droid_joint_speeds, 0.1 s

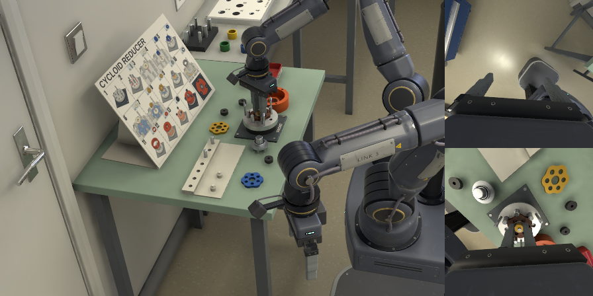R joints 7 29 20 97 -33 64 -31, 471 -189 68, 0 0 -100, 86 -51 0, 17. L joints 7 -21 -27 105 -26 84 -4, 202 461 200, 0 0 -100, 47 -88 0, 110. Torso joints 406. Base. Camera -10 1367 1186, 29 -74 -61, -95 -30 -9

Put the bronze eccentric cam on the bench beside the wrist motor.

[0.00, 0.00, 0.00, 0.00, 0.00, 0.00, 0.00, 1.00, 0.00, 0.00, 0.00, 0.00, 0.00, 0.00, 0.00, 0.00, 0.000, 0.000, 0.000, 0.00]
